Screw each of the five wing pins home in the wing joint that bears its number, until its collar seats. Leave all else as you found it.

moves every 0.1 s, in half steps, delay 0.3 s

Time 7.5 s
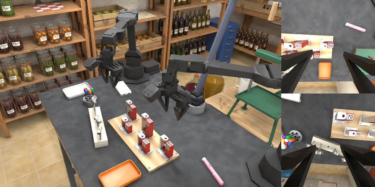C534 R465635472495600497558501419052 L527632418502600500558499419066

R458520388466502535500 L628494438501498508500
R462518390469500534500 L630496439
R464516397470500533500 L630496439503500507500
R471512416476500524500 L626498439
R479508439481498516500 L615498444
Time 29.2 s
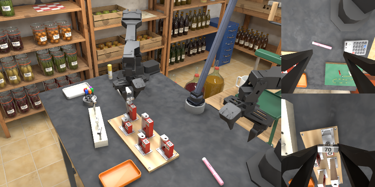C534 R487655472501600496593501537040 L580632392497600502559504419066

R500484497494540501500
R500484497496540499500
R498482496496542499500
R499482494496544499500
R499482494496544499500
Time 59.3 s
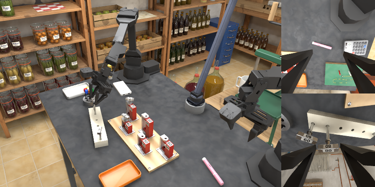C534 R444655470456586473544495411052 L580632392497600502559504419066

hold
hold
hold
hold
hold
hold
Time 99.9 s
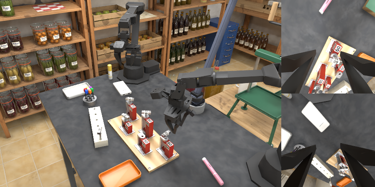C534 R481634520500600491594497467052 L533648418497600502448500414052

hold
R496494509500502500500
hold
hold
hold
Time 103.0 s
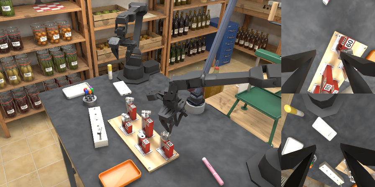C534 R475633533498600499590501457052 L531655424502600500445501416051

L454484517514498525500
L438482544522500535500
L435482565526502540500
L452480591524506536500
L470480596521508529500
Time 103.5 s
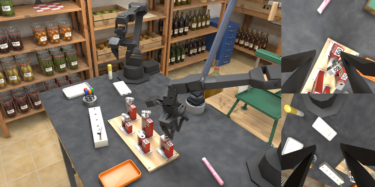C534 R475633533498600499590501457052 L531656418505600497449500414052

L480482571516508523500
L485484539
L508484510500504500500
L531484483489500485500
L552488461481500472500
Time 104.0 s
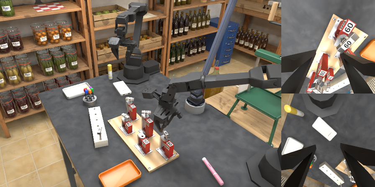C534 R475633533498600499590501457052 L521655430484598510448501414052

L556490437477496467500
L540492411478494472500
L522492406482492480500
L515492433488492486500
L510492458
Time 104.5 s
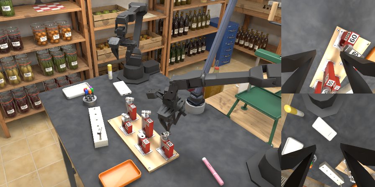C534 R475633533498600499590501457052 L529656429497600504445502417052

L482488487501494508500
L453484518514498525500
R500494500 L438484544522500535500
L434484566526502540500
L452482591524506536500
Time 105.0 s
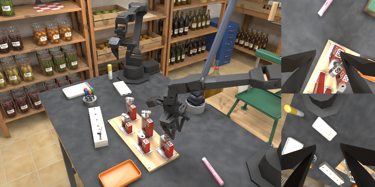C534 R475633533498600499590501457052 L532656418506600496448500415052

L470482596521508529500
L479484568516508523500
L486486537
L510484507500504500500
L534484482489500485500
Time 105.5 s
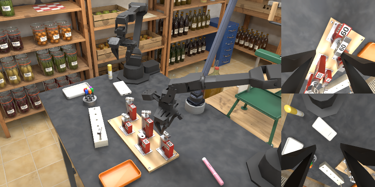C534 R475633533498600499590501457052 L521655427486599509449501414052

L553486459481500472500
L557488435477496467500
L540490408478492472500
L520490404482492480500
L515488433486492488500
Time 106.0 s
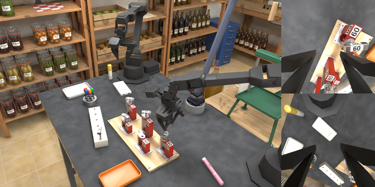C534 R475633533498600499590501457052 L528656430494600506444502417051

L510488458
L482486487501494508500
L455480520514500525500
L438480544522500535500
L433480565526502540500
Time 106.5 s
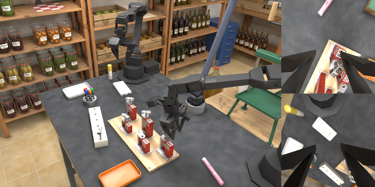C534 R475633533498600499590501457052 L533656418508600496448500415052

L450478589525506537500
L467478596523506530500
L477480572517506524500
L484482540
L508484510500504500500
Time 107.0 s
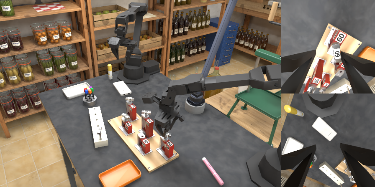C534 R475633533498600499590501457052 L523656424489599507450500413053

L531484483489502485500
L552486461479500474500
L556490437476498468500
L540492411478494472500
L522490406482492480500
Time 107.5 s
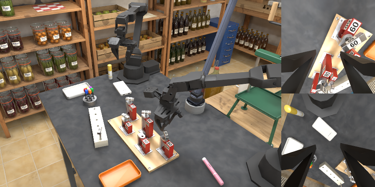C534 R475633533498600499590501457052 L524656431489599510445502416052

L516490431488492486500
L515492457489490492500
L510492475493492495500
hold
hold
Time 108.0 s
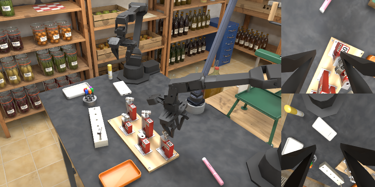C534 R475633533498600499590501457052 L533656420507600497446501416052

hold
hold
L472486512509496516500
L447484524517492529500
L430482544524490539500
L428482565526492543500
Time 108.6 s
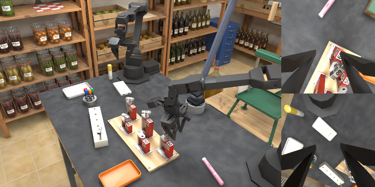C534 R475633533498600499590501457052 L534657418509599495448500414052

L446480589524494539500
L464480594520496534500
L474482569516496526500
L482482543510496517500
L506482512502492501500
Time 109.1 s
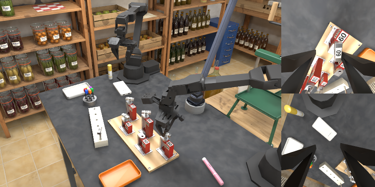C534 R475633533498600499590501457052 L522656425487599507457501410053

L530482485491490484500
L546484462487490474500
L551486438484486467500
L533488414485484473500
L519490406489482480500
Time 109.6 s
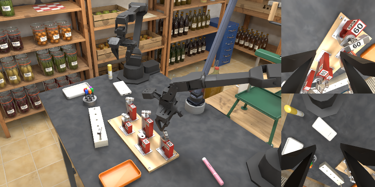C534 R475633534498600499590501457052 L523656432485599509458502409052

L512490433492482487500
L509490452496476492500
L497488469498468499500
L487484491503464507500
L478482500505460511500
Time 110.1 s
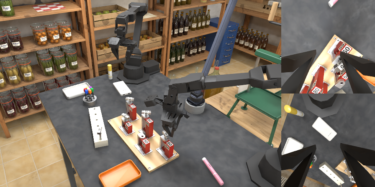C534 R475633534498600499590501457052 L531657422503600501465502406052

L470482498507456515500
L465480495506456516500
L463480496505456518500
L465480498503456519500
L465482498502456518500
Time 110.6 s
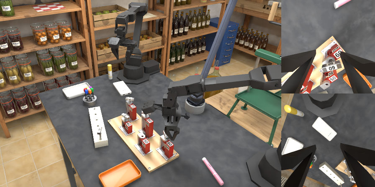C534 R475633534498600499590501457052 L529657419502600502491502400052

L468484497502456518500
L473486496500460517500
L481486496501472513500
hold
L494486501
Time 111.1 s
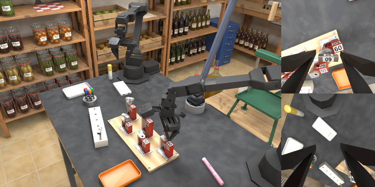C534 R475633534498600499590501457052 L524657418492600502523504403052

L496486502499498504483
hold
L496486502
hold
hold
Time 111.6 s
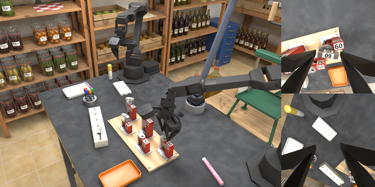C534 R475633534498600499590501457052 L522657417489599501532504405052

hold
L496486502501502506492
L496484502501514506500
L496480502500530507500
L498480503500540507500
L498478503500544507504
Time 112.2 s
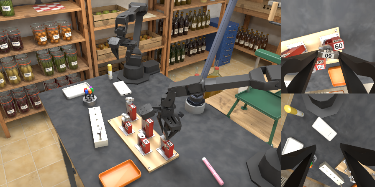C534 R475633534498600499590501457052 L522657417489599500532504405040

L498478503500542507500
L499478502500542507500
L499478502500542507500
L499478502500544507500
L499480502500544507500
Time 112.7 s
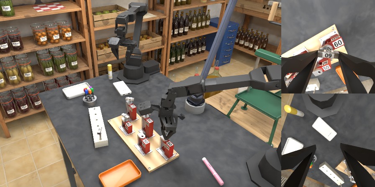C534 R475633534498600499590501457052 L522657418489599502508503400039

L499480502501544506500
L499482502499544504500
L499484502499542504500
L497486500499542504500
L497488500499544502500
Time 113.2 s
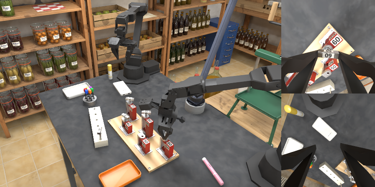C534 R475633534498600499590501457052 L522657418489599505474502404039

L497488500499544502500
L497488500498546503500
L496488499498546503500
L496488499498548503500
L496488499498548503500
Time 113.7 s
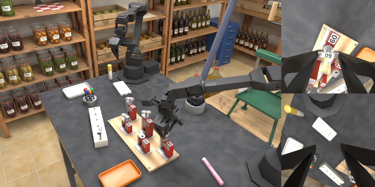C534 R475633534498600499590501457052 L522657418490599507447501415040

L496488499499546504500
L496488499499534504500
hold
L493488500
hold
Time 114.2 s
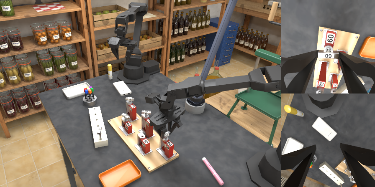C534 R475633534498600499590501457052 L523657418492599508426500433040

L493488500499512504510
L493488500500508503507
L493488500500502503512
L493488500
L493488500502492504500
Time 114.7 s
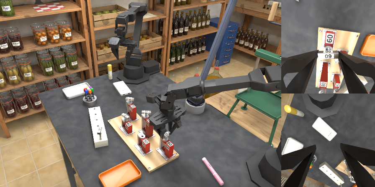C534 R475633534498600499590501457052 L523657418493599509424500435040

hold
L493484500
L493462500501496506500
L488440499501496508500
L473430503505492511500
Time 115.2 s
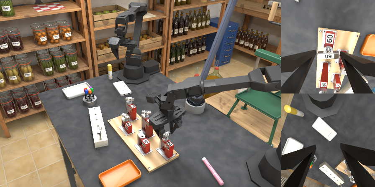C534 R475633534498600499590501457052 L523657418493599509423500436052

L453432508509488516500
L424438515512480521500
L400452518516472526500
L389466520517470529500
L384472519518468530500
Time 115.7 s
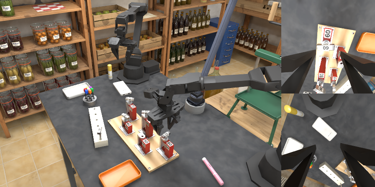C534 R475633534498600499590501457052 L519650419490599510426499432052

L384476519518468530500
L381478520518468530500
L380478519517468531500
L378476518517468531500
L379476516517468531500
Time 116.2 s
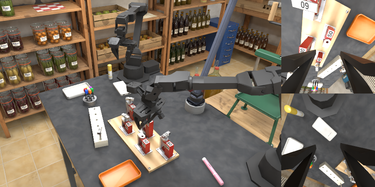C534 R475633534498600499590501457052 L499647423471594516443497418052

L381478517517468531500
L384486517517468531500
L387494519517470531500
L390506521517472531500
L397514521515474530500
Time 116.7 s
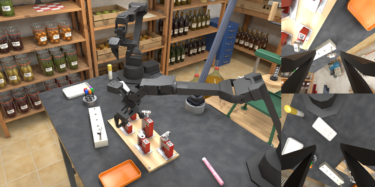C534 R475633534498600499590501457052 L479646426453587517462498408052

L420516517513480524500
L444510514507488517500
L467496509
L481484506
hold
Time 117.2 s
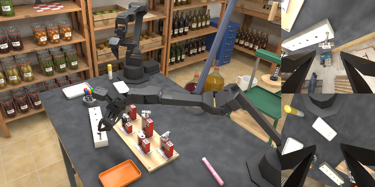C534 R475633534498600499590501457052 L458653428436576514483504402052

hold
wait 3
L493476510503500509500
L494480513504502512500
L494490513
L496492512503502509500
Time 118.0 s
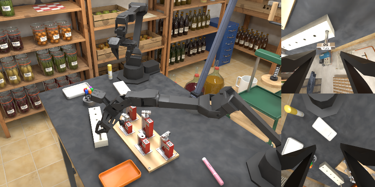C534 R475633534498600499590501457052 L455655429435575514484504401052

L496488509503500509500
L495488507503500509500
L497482505
hold
hold
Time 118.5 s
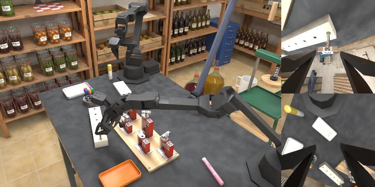C534 R475633534498600499590501457052 L455659430433572515483505402052

hold
L497466505503500507480
hold
hold
hold
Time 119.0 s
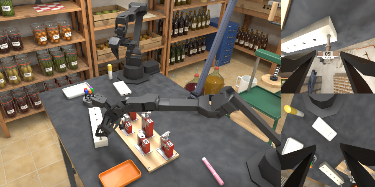C534 R475633534498600499590501457052 L455661430432572515483505402052

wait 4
L495442504501500508500
L494420505502500511500
L494402505
L494388505
L494380505
L498378503504502512500
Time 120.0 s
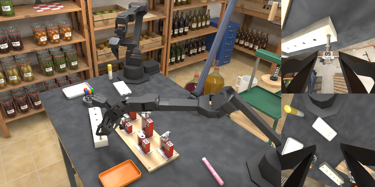C534 R475633534498600499590501457052 L455660430432572515483505401041

L513382499504508512500
L535390495501514513500
L560398488501520513500
L580408480501526513500
L594416477502530511500
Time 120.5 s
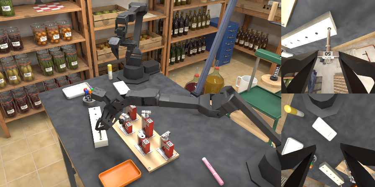C534 R475633534498600499590501457052 L455653431433573515482504402041

L602422476502532511500
L608426478503534509500
L611430480503534507500
L609434481503534507500
L605438483504532505500
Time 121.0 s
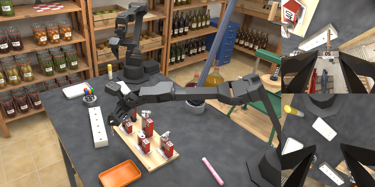C534 R475633534498600499590501457052 L468646428436572525465502406041

L594444485503530507500
L580450487504526505500
L555462492503516507500
L533472494
hold
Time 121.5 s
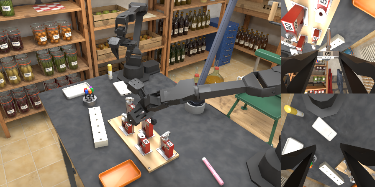C534 R475633534498600499590501457052 L491641424445573541440500420041

L506470499
hold
hold
hold
hold
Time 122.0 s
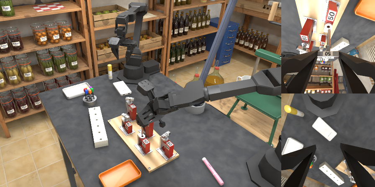C534 R475633534498600499590501457052 L499642423449573545434501425041

hold
L498474499
L498486499503500507500
L498486499
L498484499
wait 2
L497486498
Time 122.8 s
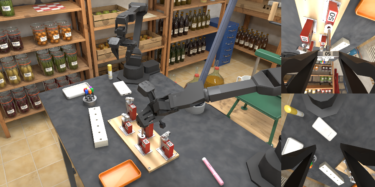C534 R475633534498600499590501457052 L499643423449573546434501425041

L498490499501498508500
L500496497
L500498497501498508500
L500496497501498508500
L497494498
L497490498
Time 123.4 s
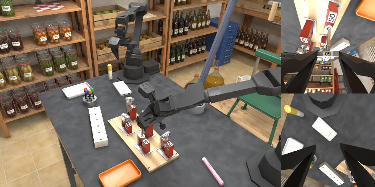C534 R475633534498600499590501457052 L499644423448572546434501425041

hold
hold
hold
L490494500503498502500
L486508500504498498500
